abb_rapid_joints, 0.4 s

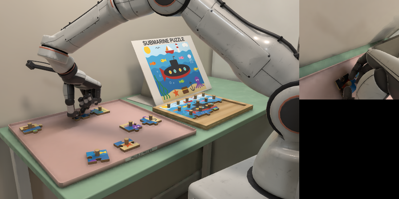R joints -28 45 71 -62 76 78, 739 224 13, -1 1 -100, 60 -80 -1, 9, tips 24 45 154, 25 89 156, 9 62 105, -14 57 93, -31 56 84. Torso joints 372. Base. Camera -204 538 374, 80 -53 -30, -55 -83 -1
MoveAbsJ [-28.3,45.1,71.2,-61.8,75.8,78.4], vmax, fine, tool0;
g_MoveTo 9.4;
Set_thumb [24.5,44.8,154.4];
Set_index [25.0,89.2,156.3];
Set_middle [9.2,61.7,105.0];
Set_ring [-14.2,57.3,93.5];
Set_little [-30.7,55.8,84.3];
Set_torso [372.3];
Set_base [0.0,0.0,0.0];

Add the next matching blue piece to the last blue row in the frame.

MoveAbsJ [-28.3,45.5,71.4,-61.8,75.2,79.1], vmax, fine, tool0;
Set_index [25.0,89.4,156.2];
Set_middle [9.2,61.8,104.4];
Set_ring [-14.3,57.3,93.5];
Set_little [-30.3,55.8,84.4];
Set_base [0.0,-0.1,0.0];
